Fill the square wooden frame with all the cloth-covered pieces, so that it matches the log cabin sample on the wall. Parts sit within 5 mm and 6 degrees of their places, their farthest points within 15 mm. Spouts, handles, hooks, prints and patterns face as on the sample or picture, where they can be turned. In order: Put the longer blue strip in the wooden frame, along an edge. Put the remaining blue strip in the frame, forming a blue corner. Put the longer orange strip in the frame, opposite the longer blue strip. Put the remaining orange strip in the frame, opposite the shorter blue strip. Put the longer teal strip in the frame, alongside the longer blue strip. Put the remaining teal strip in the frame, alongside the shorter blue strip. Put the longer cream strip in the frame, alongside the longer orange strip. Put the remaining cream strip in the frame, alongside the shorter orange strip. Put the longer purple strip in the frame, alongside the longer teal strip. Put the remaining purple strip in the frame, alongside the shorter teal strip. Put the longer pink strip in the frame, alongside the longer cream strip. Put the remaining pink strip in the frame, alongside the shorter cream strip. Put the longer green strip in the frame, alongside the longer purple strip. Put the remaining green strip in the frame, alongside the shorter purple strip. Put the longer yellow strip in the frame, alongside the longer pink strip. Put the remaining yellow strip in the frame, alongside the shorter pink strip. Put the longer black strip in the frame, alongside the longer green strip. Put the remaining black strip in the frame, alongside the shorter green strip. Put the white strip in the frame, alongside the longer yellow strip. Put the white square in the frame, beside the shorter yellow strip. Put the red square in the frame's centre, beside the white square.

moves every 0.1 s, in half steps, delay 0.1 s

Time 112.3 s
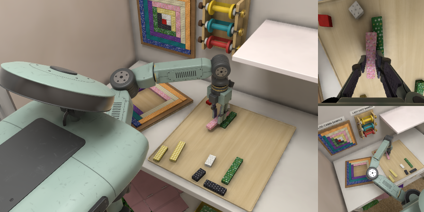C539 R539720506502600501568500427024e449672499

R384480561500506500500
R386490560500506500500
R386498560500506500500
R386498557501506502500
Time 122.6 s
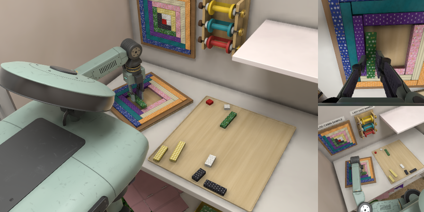C539 R460720543498600503580500560024e396675481

hold
hold
hold
R500506500
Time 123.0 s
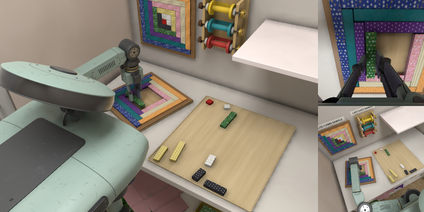C539 R459720544498600504580500560024e395675480

R500514500
R503512498
R504506495
R501508494496500498500
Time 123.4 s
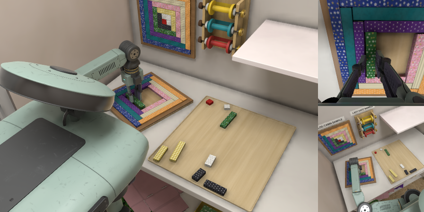C539 R459722543498600504580500560024e395676481

R496514498494500495500
R494512499495500496500
R494504499
hold
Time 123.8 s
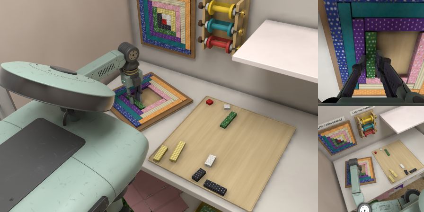C539 R459724543500600500580500560024e394677481

hold
hold
R498502501500500500511
hold
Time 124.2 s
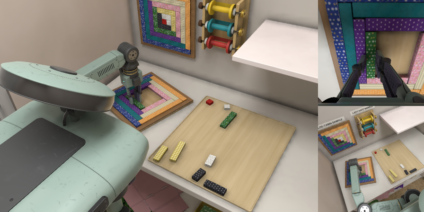C539 R459724543500600500580500560025e394677480

hold
hold
hold
hold
R500488500
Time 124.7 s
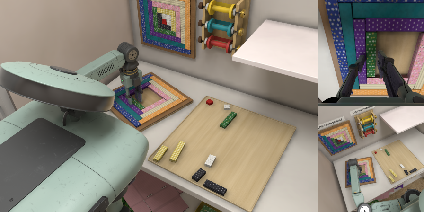C539 R458724543500600500580500561035e394677480

R503476498
R519470492500508500500
R540476484500516500500
R569482477500526500500
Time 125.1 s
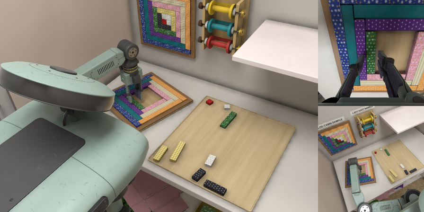C539 R461720542500600500582500558035e396675481

R593486469500534500500
R610492463500540500500
R614498460500542500500
R615500459500542500500e569506540
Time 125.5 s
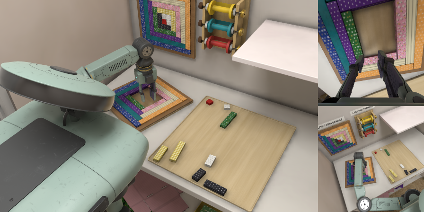C539 R481717535500600500594500535035e408673488

R612500461500542500500
R614502460499542498500
R617500458499544498500
R617500458500544500500
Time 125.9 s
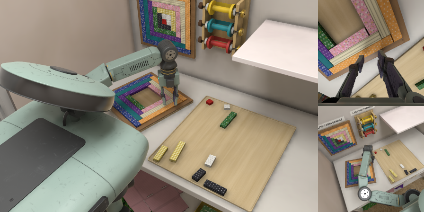C539 R505717526500600500600500505035e425674496

R616500461502544499500
R615504462502542499500
R615508459499542498500
R615516459499542498500
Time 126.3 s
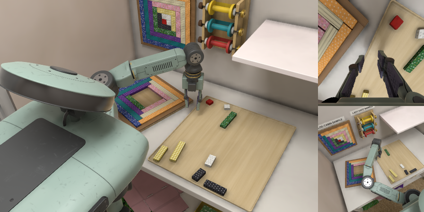C539 R530718518499600500596501473035e446674500

R612522461502542499500
R601516464502538499500
R591506466501534497500
R566500476501524497500
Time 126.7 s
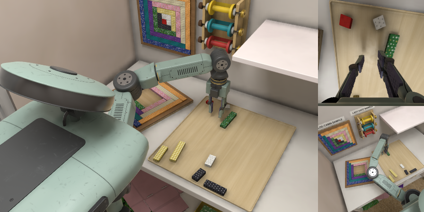C539 R554721509500600500583500444035e466676499

R546500485502518499500
R521500495500508500500
hold
hold
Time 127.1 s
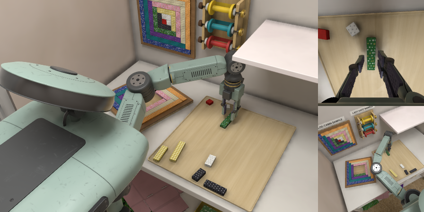C539 R561721507500600500578500438035e472676497

R500500500
R500502500
R500512500
R500524500
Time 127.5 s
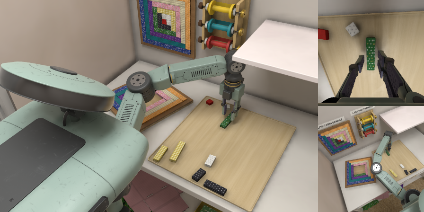C539 R561722507500600500578500438035e472677498

R500528500
R500522500
R500512500
hold
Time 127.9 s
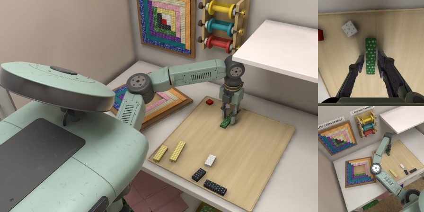C539 R561727507500600500578500438035e472679498

hold
R500500500500500500479
hold
hold
hold
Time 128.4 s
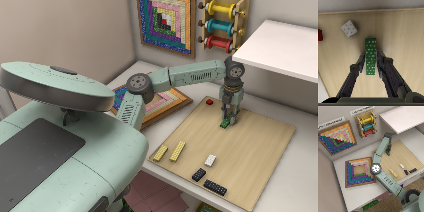C539 R561727507500600500578500438025e472679498

hold
hold
hold
hold
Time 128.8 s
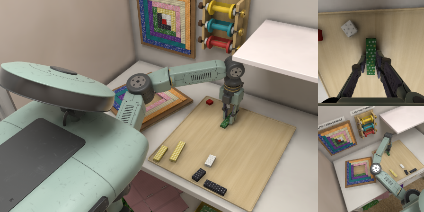C539 R561727507500600500578500438024e472679498

R500478500
R497460502
R482468510502502499500
R462490522e465504510
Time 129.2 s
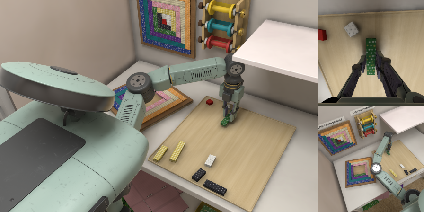C539 R560721507500600500578500437024e471676498

R434498538500504500500
R413494550500506500500
R399484558500508500500
R394478561500508500500
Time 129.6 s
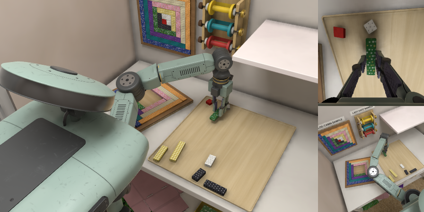C539 R545720516501600501576500435024e455677500

R391482564500508500500
R392494562502508499500
R392500562502508499500
R392500562500508500500
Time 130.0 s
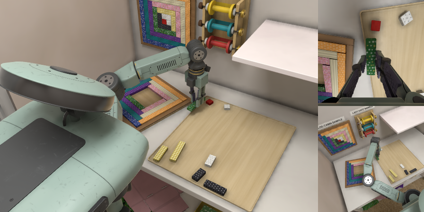C539 R522717529502600502572499430024e435678499

R392500565501508502500
R395500563503508501500e434486478
R391500564503508501500e433484473
R392498562502508499500
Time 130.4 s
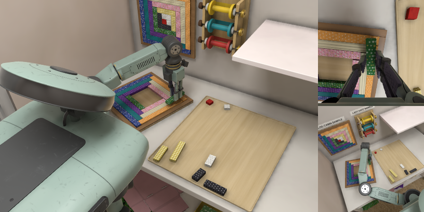C539 R497717544503600503567500426024e421677495

R391500564502508499500
R394502561502508499500
R401504557502506499500
R413508550500506500500
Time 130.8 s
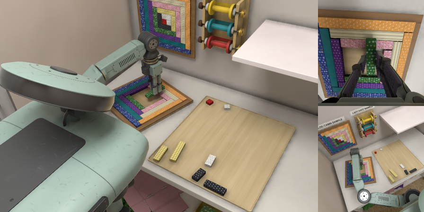C539 R475718557505600503563499422024e411679492

R434512538501506502500
R461514525
R482510513
hold
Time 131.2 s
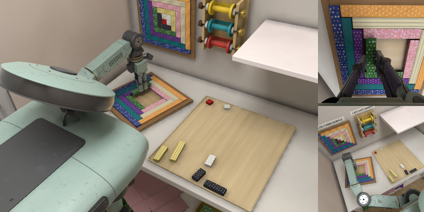C539 R465720563504600503560500420024e409680491

hold
R502500499
hold
R500508500
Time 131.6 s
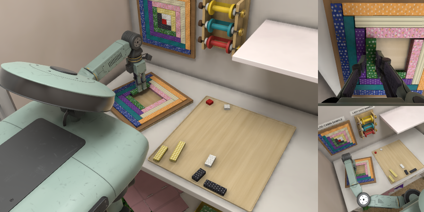C539 R464720563504600503560500420024e409680491

R500514500
R498512497
R495506496
R496508501498500504500
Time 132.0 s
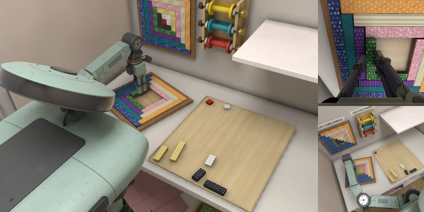C539 R464723562504600503561500420024e407681491

R498514504493500507500
R499510506493500507500
R499504506498500504500
hold
